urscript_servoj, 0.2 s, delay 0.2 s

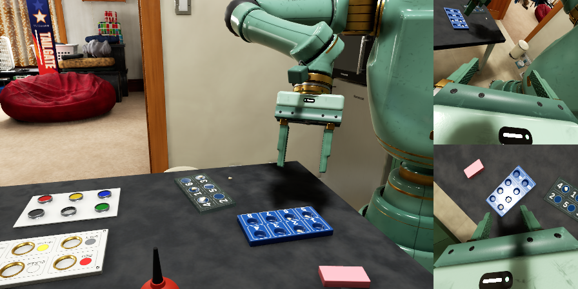R joints 99 59 -103 114 -138 74 36, 536 -268 100, 42 4 -90, 11 -99 0, 60. L joints 54 53 -41 126 -87 76 -46, 368 82 231, -16 -86 -48, -96 3 28, 110. Torso joints 282. Camera 1065 -176 319, -85 -41 -34, -44 90 0
servoj([1.7236, 1.0269, -1.7900, 1.9935, -2.4135, 1.2930, 0.6302]) # right
rq_move(116) # right
servoj([0.9440, 0.9231, -0.7238, 2.2074, -1.5221, 1.3263, -0.8015]) # left
rq_move(0) # left
set_torso([0.282])

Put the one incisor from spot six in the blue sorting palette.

servoj([1.7434, 1.0495, -1.7884, 2.0707, -2.4582, 1.3677, 0.7026]) # right
servoj([0.9447, 0.9230, -0.7240, 2.2078, -1.5230, 1.3263, -0.8004]) # left
